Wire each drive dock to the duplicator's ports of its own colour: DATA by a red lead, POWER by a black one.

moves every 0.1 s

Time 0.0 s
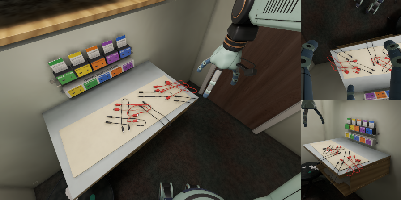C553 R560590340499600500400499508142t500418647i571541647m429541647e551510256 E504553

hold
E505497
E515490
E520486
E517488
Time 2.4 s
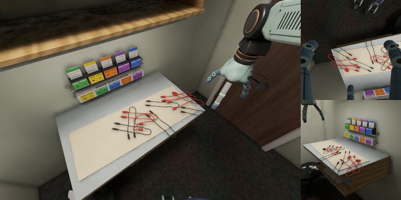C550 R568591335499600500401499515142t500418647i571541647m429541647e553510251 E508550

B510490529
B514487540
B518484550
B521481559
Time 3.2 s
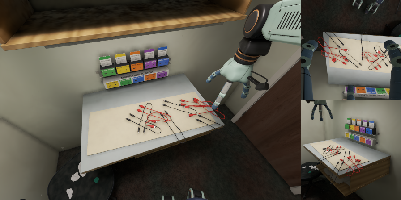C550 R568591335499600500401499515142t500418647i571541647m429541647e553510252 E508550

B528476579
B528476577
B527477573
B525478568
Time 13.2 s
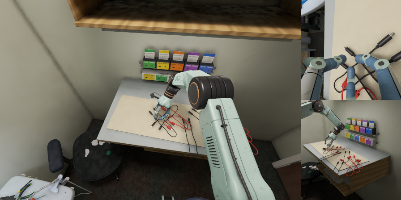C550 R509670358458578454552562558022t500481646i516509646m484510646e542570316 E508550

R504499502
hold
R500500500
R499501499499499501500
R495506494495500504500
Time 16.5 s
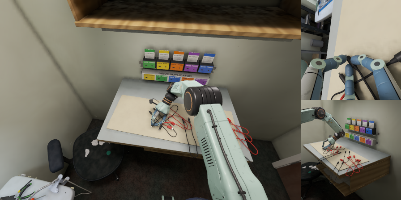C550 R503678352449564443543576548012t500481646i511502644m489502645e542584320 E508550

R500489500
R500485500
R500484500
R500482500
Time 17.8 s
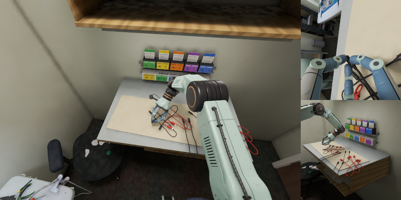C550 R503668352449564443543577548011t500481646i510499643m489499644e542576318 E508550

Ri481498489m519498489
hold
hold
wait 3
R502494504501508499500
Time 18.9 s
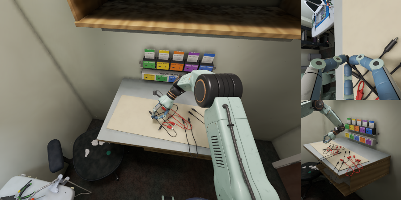C550 R504663356439567459556574538011t500481646i510499643m489499644e547566315 E508550

R505491514502518498500
R504493515502519498500
R505495515502519498500
R505496515502519497500
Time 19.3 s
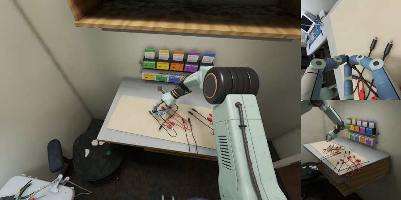C550 R506660363432570479567571522011t500481646i510499643m489499644e550558312 E508550

R504497516501519497500
R504498516501518498500
R505498517501518498500
R505499517501519497500
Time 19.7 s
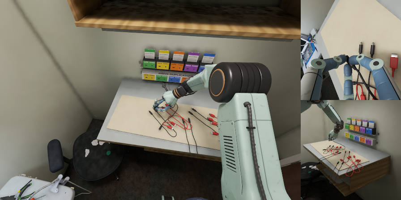C550 R508659371432573499573568503011t500481646i510499643m489499644e551554309 E508550

R504499517501519497500
R504500517500519498500
R505500517500519498500
R504499518500518498500
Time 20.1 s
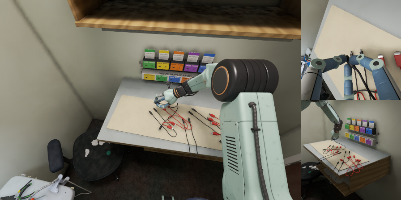C550 R510659379437575518573566482011t500481646i510499643m489499644e551550307 E508550

R504499518501519498500
R504500518501519498500
R504499519501519498500
R504499519501518498500
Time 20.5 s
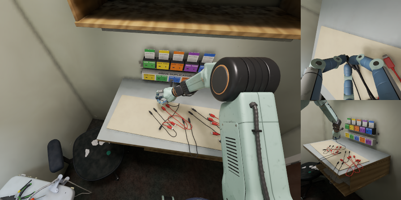C550 R513659388446577535567564463011t500481646i510499643m489499644e549548306 E508550

R504500519501519498500
R504500519501519499500
R504499519501519499500
R504499519501519499500
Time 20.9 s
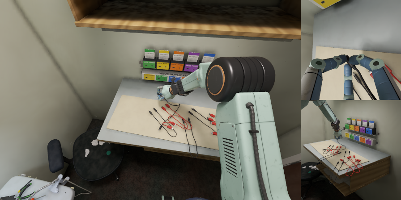C550 R515659396460577549555563446011t500481646i510499643m489499644e546548305 E508550

R504500519501519500500
R504500520501519500500
R504499520501519500500
R503500520502519500500
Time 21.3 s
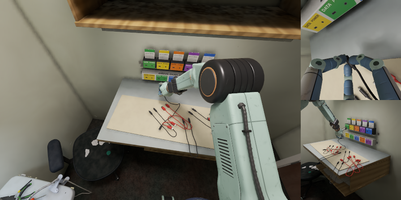C550 R517659405475577559538564433011t500481646i510499643m489499644e542550306 E508550

R503500521502519500500
R503500521503519501500
R503500521503519502500
R503501519504518502500
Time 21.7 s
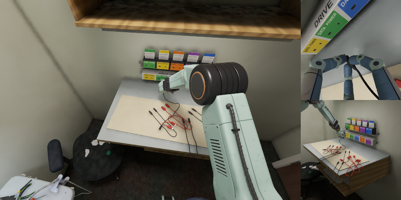C550 R520659414492575566516566427011t500481646i510499643m489499644e537555309 E508550

R502501518504516502500
R502501518505516502500
R502502518504515502500
R502502519504513502500
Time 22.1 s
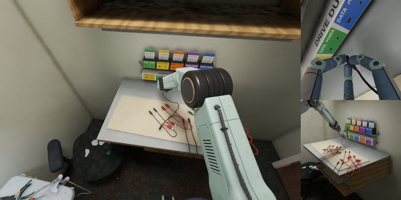C550 R521660421506571570497571429011t500481646i510499643m489499644e533561312 E508550

R503503520503510502500
R503504520502506501500
R502504519
R501502512
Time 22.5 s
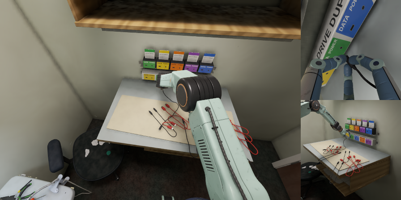C550 R522662429512569571489572432011t500481646i510499643m489499644e532570315 E508550

R501500505
hold
hold
R503500503499501499500
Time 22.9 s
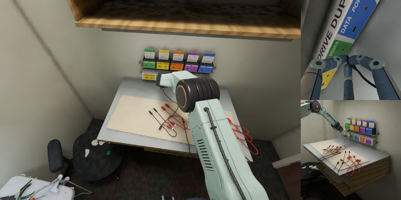C550 R523662431512569572489572432011t500481646i510499643m489499644e532571315 E508550

R506500505497501499500
R505501505
R502500505
R500500504
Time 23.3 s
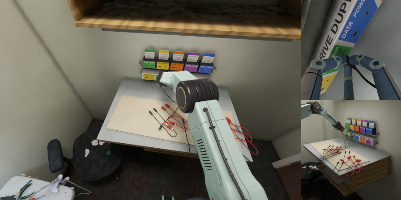C550 R524662433513571570489571430011t500481646i510499643m489499644e533574316 E508550

R500500503
R501500503
R501500503
R501500503
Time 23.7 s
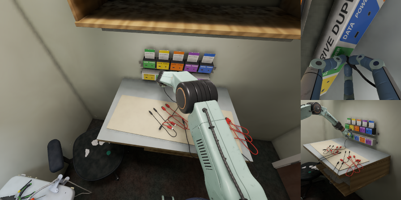C550 R525662434513571570489571430011t500481646i510499643m489500644e533575317 E508550

R500500503
R500500504
R500500504
R501500504
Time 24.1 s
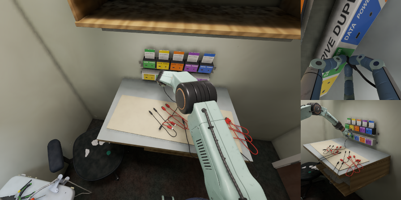C550 R525662435513571570489571430011t500481646i509499643m489501644e533576317 E508550

R501500505
hold
hold
hold
R502502503504501499500
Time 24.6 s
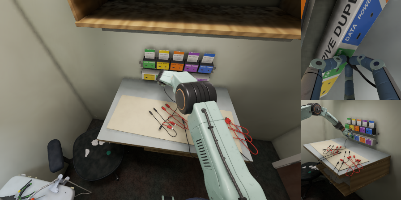C550 R525662436513571570489571430010t500481646i509500643m489501644e533577318 E508550

R501502503507501499500
R501501504501500500500
R502498506493500501500
R501498506492500502500
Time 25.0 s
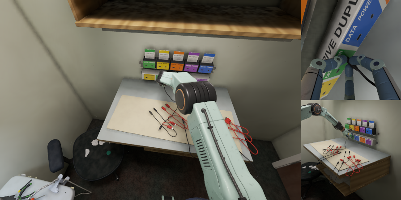C550 R525661436514570570488571430009t500483645i509500643m489502644e533577318 E508550

R500501505500500501500t500496502
R501503504509500499500t500494503
R501503505506500499500t500491504
R501500507496500501500t500489504
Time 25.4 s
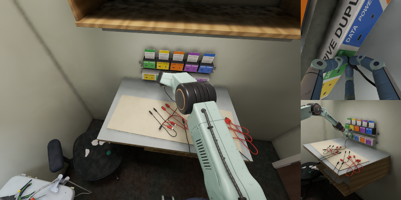C550 R525662437514568572488574433008t500484645i509500643m489503644e533577318 E508550

R501499508492500501500t500487505
R501501508498500500500
R500502508504499500500
R500502507503499500500
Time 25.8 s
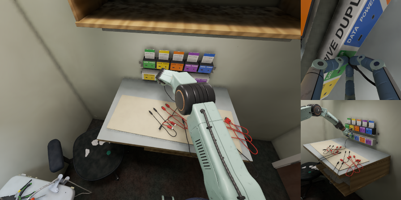C550 R525661437513570570488571431008t500486645i509501643m489503644e533578319 E508550

R500502507500499501500
hold
hold
hold
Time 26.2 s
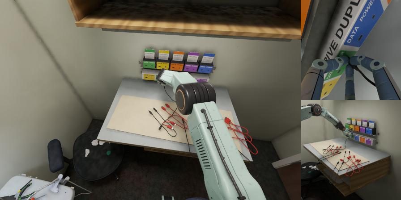C550 R525661437512571570488571430008t500486645i509501643m489503644e533578319 E508550

R500501504
R500501502500500500500
R500501500
R500500499
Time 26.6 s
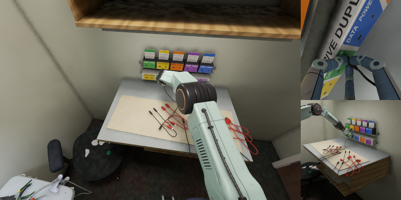C550 R525661436513571570488571431008t500485646i509500643m489503644e533577318 E508550

R500500500
hold
R501500503
R501500505
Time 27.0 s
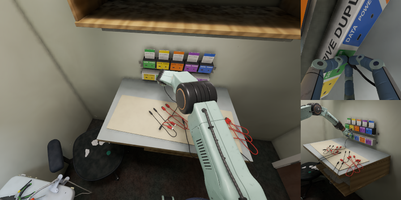C550 R525661436513570570488571431009t500483646i509499643m488501644e533577317 E508550

hold
hold
Rt500496501i501503500m501501498
Rt500494501i510506499m490506499
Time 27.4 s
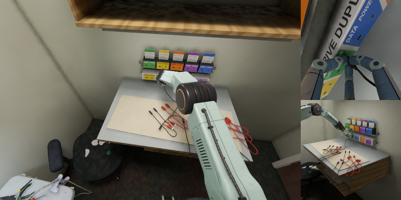C550 R525661437513570570488571431009t500484646i510499643m488502644e533577318 E508550

Rt500491501i510506499
Rt500487503i510505498m490505498
Rt500484504i509504501m494503500
Rt500482506i504502502m498501501
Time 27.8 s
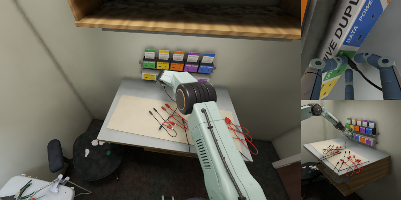C550 R525662437513571570488571430025t500484644i521506641m478508642e533577318 E508550

Rt500481507m501499501
R501498503500500500500t500480509i499500501m502499501
Rt500482508
Rt500480508
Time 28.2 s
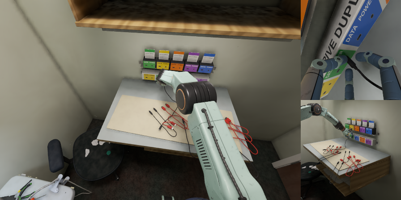C550 R525661436513571570488571430026t500483647i522507643m478507644e533577318 E508550

R501500505
Rt500478505
Rt500497499i498505504m502504503
R500499501i495503504
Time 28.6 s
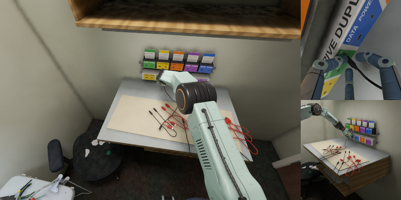C550 R525661437513571570488571430025t500485646i522508644m479509645e533577318 E508550

R499495495i498503502m502502502
R498490487i498501500
R496487478t500502499i496499498m504498498
R495486469t500507497i492496496m508496496
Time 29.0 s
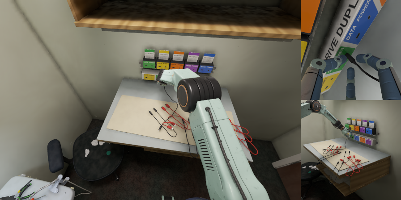C550 R524658431513570570488571431024t500482646i518511646m481510646e533569315 E508550

R494486461t500499500i499499500m502499500
R493489455t500501500i498499500m503499500
R493493456t500504499i494496498m506496498
R495497471t500497501i502501501m499501501
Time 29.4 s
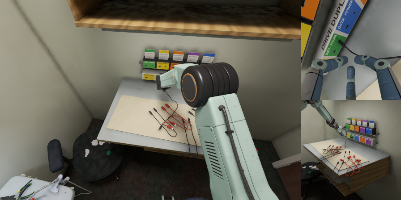C550 R522653416513570570488571431017t500484645i514509645m486508645e532552306 E508550

hold
hold
Ri502501501
B501501500
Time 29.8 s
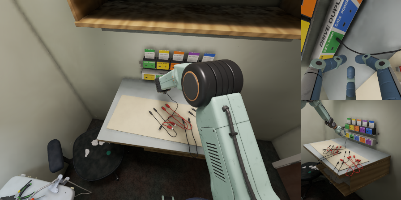C550 R521653411513571570488571430021t500481646i516510646m484509646e531550305 E508550

B509502500
R500500500 B520504500
B527506500
B522505500
